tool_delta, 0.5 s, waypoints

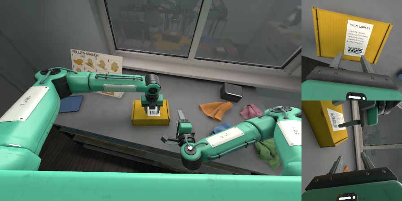R 144 513 309, 0 31 95, -1 -95 31, 60. L 9 558 383, 2 100 0, 100 -2 1, 59. Base. Head 1 50. Camera 677, 0 77 64, 100 0 0

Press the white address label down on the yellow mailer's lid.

R501500499 L479393448501500500501 B500500500
